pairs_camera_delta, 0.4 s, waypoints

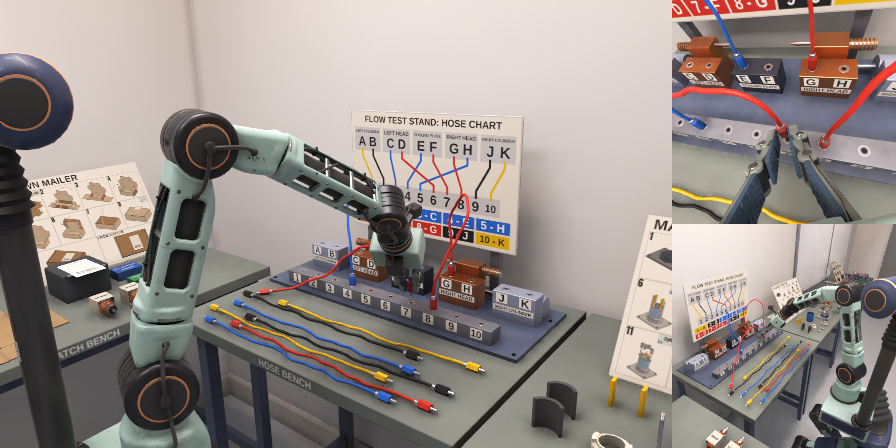R 156 127 1214, 24 54 81, 95 5 -32, 14. Base. Camera 572, -4 -96 -29

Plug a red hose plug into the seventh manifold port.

position x=+0 y=+4 z=+3 rotation rx=+0.6 ry=+0.5 rz=+0.0 grip=-13 | base forward=+0 left=+0 turn_left=+0.0
